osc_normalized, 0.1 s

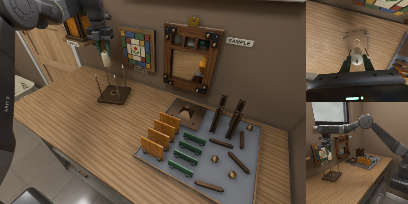R 717 275 272, 0 0 -100, 28 -96 0, 36. Base. Camera 196 -311 596, 64 39 -66, 50 -87 -3

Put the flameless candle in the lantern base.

[0.000, 0.005, -0.017, 0.000, 0.000, 0.000, 1.00, 0.000, 0.000, 0.000]
